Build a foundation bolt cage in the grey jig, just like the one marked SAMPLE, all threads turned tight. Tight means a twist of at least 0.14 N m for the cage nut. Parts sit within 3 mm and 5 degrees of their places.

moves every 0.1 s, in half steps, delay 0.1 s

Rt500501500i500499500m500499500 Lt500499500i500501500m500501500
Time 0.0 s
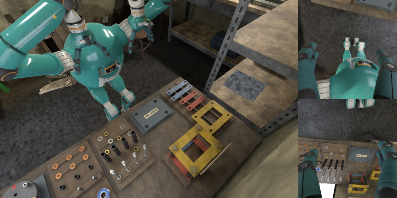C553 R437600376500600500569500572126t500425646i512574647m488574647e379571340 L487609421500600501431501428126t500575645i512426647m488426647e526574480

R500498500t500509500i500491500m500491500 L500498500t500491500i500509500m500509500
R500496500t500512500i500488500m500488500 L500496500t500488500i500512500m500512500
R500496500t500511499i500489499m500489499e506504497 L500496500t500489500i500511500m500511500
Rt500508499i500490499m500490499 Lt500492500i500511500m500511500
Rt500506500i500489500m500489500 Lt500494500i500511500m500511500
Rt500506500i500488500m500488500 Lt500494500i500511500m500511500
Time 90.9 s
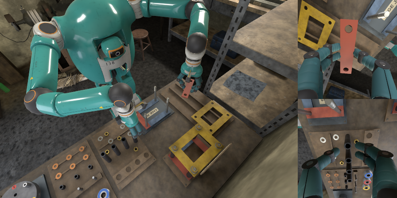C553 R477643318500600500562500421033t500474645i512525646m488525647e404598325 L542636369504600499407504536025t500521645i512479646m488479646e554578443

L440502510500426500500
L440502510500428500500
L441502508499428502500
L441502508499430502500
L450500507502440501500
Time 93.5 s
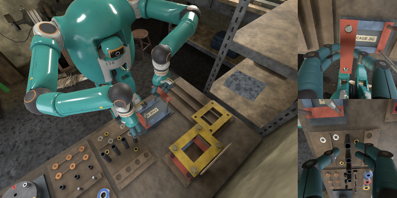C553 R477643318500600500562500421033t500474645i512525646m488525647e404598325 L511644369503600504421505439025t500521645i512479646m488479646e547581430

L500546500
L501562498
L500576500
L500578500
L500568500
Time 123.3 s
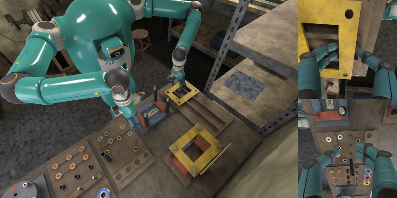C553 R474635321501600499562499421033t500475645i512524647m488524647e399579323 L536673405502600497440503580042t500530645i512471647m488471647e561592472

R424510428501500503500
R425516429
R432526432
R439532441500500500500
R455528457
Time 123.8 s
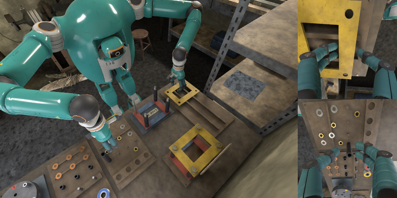C553 R454638302500600500562500421033t500475645i512524647m488524647e383580322 L536673405502600497440503580042t500530645i512471647m488471647e561592472

R472518473
R488508489
R497502496
hold
hold
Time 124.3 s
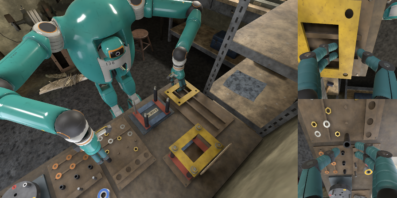C553 R447643295500600500562500421033t500475645i512524647m488524647e378581322 L536673405502600497440503580042t500530645i512471647m488471647e561592472

R498514503e497498501
R497528505
R497536505
R497538505t500503500i500497500m500497500
R498532503t500503499i500496499m500496499
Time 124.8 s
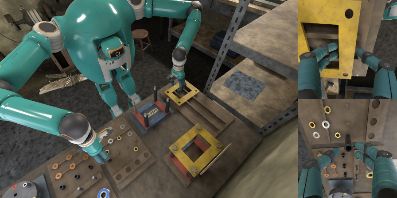C553 R446649296500600500562500421033t500475645i512524647m488524647e378583322 L536673405502600497440503580042t500530645i512471647m488471647e561592472

R499524502t500502500i500497500m500497500
R500514500t500504499i500496499m500496499
Rt500509498i500493498m500493498
Rt500501500i500499500m500498500
Rt500497502i500503501m500502501
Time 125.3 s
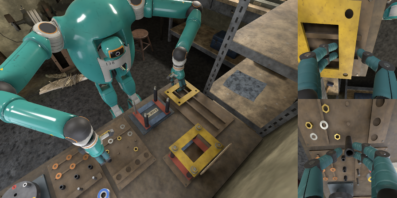C553 R446653296500600500562500421018t500482644i512517645m488517645e377585322 L536673405502600497440503580042t500530645i512471647m488471647e561592472

Rt500496502i500504501
Rt500498501
Rt500504500i500496500m500496500
Rt500505500m500495500
Rt500505500i500495500m500495500
Rt500505500i500495500m500495500
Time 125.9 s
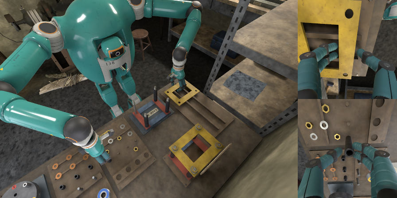C553 R446653296500600500562500421019t500481646i512518647m488517647e377585322 L536673405502600497440503580042t500530645i512471647m488471647e561592472

Rt500502500i500498500m500499500
Rt500506497i500496498m500496498
Rt500512494i500492496m500491496
Rt500516493i500489495m500488495
R500498500t500514494i500489496 L500498500
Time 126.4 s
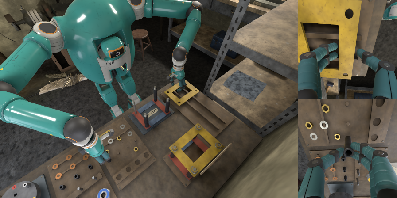C553 R446653296500600500562500421012t500486645i512515646m488514646e377585322 L536673405502600497440503580042t500530645i512471647m488471647e561592472

R500484500i500489496 L500482500
R501468503 L500466500500498500500i500501500
R505458512m500489496 L506460501500490500500t500499500m500501500
R509454525 L511466504500478500500
R519450547 L520478502500458500500
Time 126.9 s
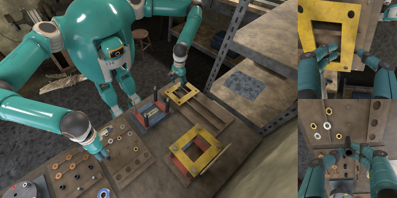C553 R447647298500600500562500421011t500486645i512515646m488514646e377583322 L537666405502600497435503576041t500529645i512472647m488471647e561589473

R527448566 L527492501500442500500
R532448575e514472499 L530500503500434500500e500494504
R532444578 L531500501500432500500
R531444579 L531498501500434500500
R532446578 L530500503500434500500
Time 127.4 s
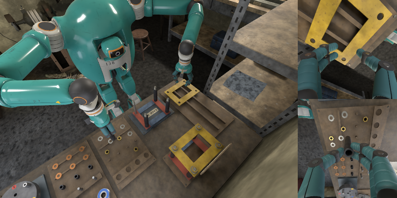C553 R455632316500600499562500421011t500486645i512515646m488514646e380576322 L545664405503600499404504529040t500529645i512472647m488472647e561587475

R532446578 L531500501500434500500
R532446578 L531500501500434500500
R531450579 L531500501500432500500
R533456580 L530500503500434500500
R531472579e551478508 L529500502500440500500
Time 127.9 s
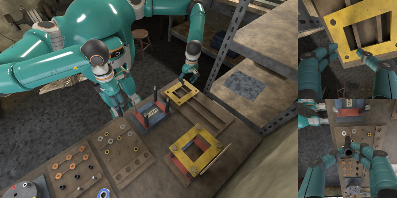C553 R463618338500600499562500421011t500486645i512515646m488514646e390570323 L553664406503600502406504467040t500529645i512472647m488472647e561588476

R530490574 L524500502498448499500
R523500557 L513500501498468499500
R514502536 L504502500
R507500516
hold
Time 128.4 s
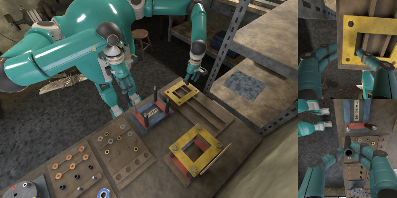C553 R470616353500600500562500421011t500486645i512515646m488514646e402567324 L558664406503600502421504439040t500529645i512472647m488472647e561588477

R500500500
hold
hold
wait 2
L499500502
hold
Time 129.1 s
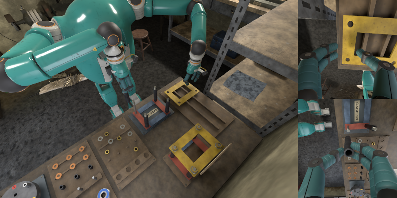C553 R470616353500600500562500421011t500486645i512515646m488514646e402567325 L557664406503600502421504439040t500529645i512472647m488472647e561588477

hold
hold
R511502509
R522504517498500499500
R527508517
R523510513499500497500
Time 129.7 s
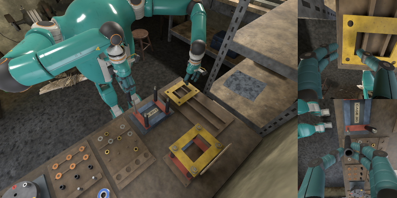C553 R472616355500600500562500421011t500486645i512515646m488514646e405568325 L557664406503600502421504439040t500529645i512472647m488472647e561588477

R510512506
R499514502
R497516501
R500514500
R502508501
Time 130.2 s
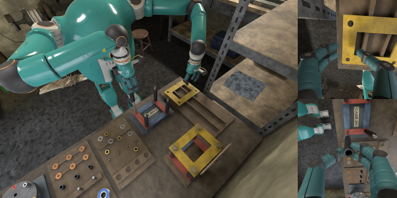C553 R475620357501600499562499421011t500486645i512515646m488514646e407570325 L557664406503600502421504439040t500529645i512472647m488472647e561588477

hold
hold
hold
R500510500
R501524498
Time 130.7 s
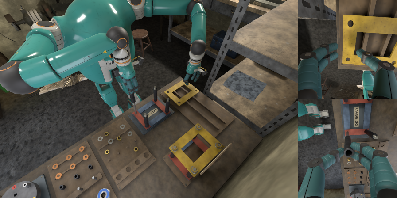C553 R475621357501600499562499421011t500486645i512515646m488514646e407570325 L557664406503600502421504439040t500529645i512472647m488472647e561588477

R500546500
R500562500
R500572500
R500576500
R500568500e501530498
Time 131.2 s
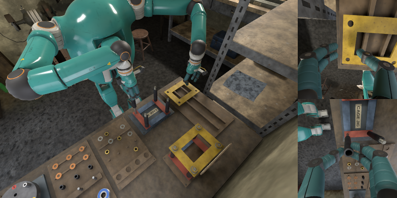C553 R475635357501600499562499421011t500486645i512515646m488514646e408578324 L557664406503600502421504439040t500529645i512472647m488472647e561588477

R500552500t500510496i500491497m500491497
R500534500t500503499i500497499m500497499
R500524500t500499500i500501500m500501500
R500512500t500498500i500502500m500502500
Rt500497500i500503500m500503500
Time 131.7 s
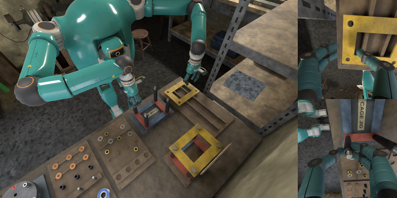C553 R475648357501600499562499421014t500484645i512516646m488515646e408585324 L557664406503600502421504439040t500529645i512472647m488472647e561588477

Rt500496500i500504500m500504500
Rt500495500i500505500m500505500
Rt500496500i500503500m500504500
Rt500497500m500503500
R500498500
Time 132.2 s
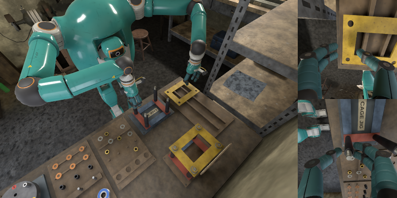C553 R475649357501600499562499421025t500479645i512521646m488520646e408585324 L557664406503600502421504439040t500529645i512472647m488472647e561588477

R500486500
R500468500
R502446501
R507434504500496500500t500495500i500505500m500505500
R527448513500478500500t500494500i500507500m500506500
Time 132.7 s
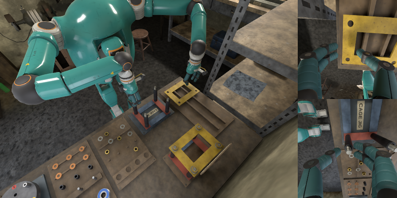C553 R475642357501600499562499421027t500477645i512521646m488522646e408581324 L557664406503600502421504439040t500529645i512472647m488472647e561588477

R551472524500456500500
R568490534500444500500
R575498537498438499500
R575502537498436499500
R575502537500438500500
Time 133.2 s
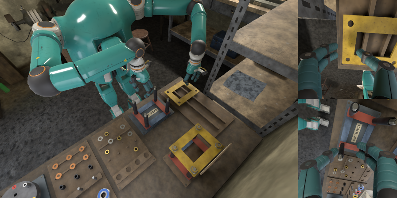C553 R489634364502600500588498452039t500471645i512528646m488528646e422579330 L557664406503600502421504439040t500529645i512472647m488472647e561588477

R575502537501438498500
R575502537499436497500e564496545
R575500537499436497500e563494551
R575500537499436497500e563498556
R574502536499436497500e560500561
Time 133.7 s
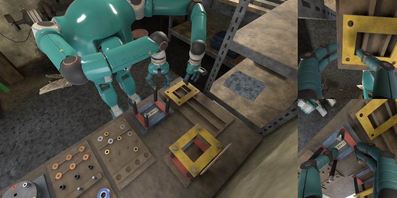C553 R510635374502600501599498510040t500471645i512528646m488528646e441579342 L557664406503600502421504439040t500529645i512472647m488472647e561588477

R570506535499438497500
R561518530499448497500
R546538524501460498500
R527564513500476500500
R511586504498492499500
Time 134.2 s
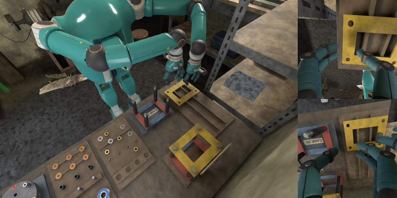C553 R527639383502600503582497558040t500471645i512528646m488528646e455581358 L557664406503600502421504439040t500529645i512472647m488472647e561588477

R504592500
R502584501
R500562500
R500540500
R498520499
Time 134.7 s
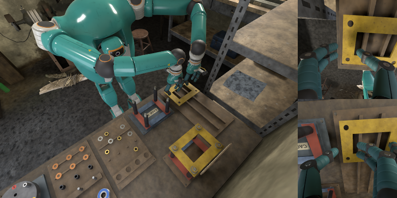C553 R529661384502600502579497561040t500471645i512528646m488528646e457594362 L557664406503600502421504439040t500529645i512472647m488472647e561588477

Re499496497
hold
hold
R503510495 L502512497
R506522490 L501524494500502500500
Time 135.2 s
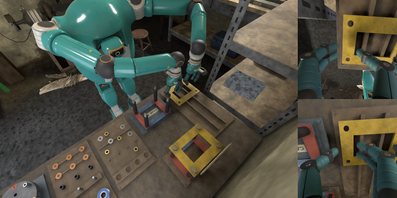C553 R529664384503600502580497561040t500471645i512528646m488528646e456594362 L557664406503600502421504439040t500529645i512472647m488472647e561588477

R505528491 L501528494
R503528495 L502526497
R501524498 L501524498
R500520500 L500520500
R500512500 L500512500
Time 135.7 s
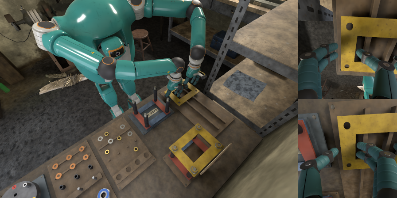C553 R530670382503600502580497561040t500471645i512528646m488528646e457598364 L558671405503600502420504440040t500529645i512472647m488472647e561592475

L500504500
hold
hold
Rt500504500i500496500m500495500 Lt500495500i500506500m500505500
hold
Rt500504500i500496500m500495500 Li500506500m500505500
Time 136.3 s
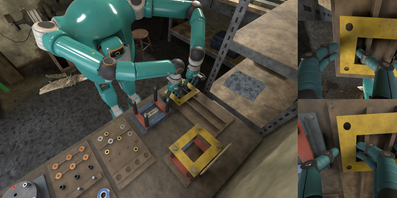C553 R530672382503600502580497560036t500473645i512527646m488526647e457599365 L558672405503600502420504440035t500526645i512474647m488474647e561592475

Rt500504500i500501500m500501500 Lt500501500i500505500m500505500
Rt500504500i500501500 Lt500499500i500501500m500501500
Rt500503499i500497499m500496499 Lt500490497i500507497m500506498
Rt500511496i500489497m500487496 Lt500480493i500513495m500512496
Rt500519492i500483495m500481494 Lt500475490i500518493m500517494
R500492500t500521491i500482494m500480493 L500492500t500477491
R500480500i500482495m500480494 L500478500t500477491i500519494m500517494
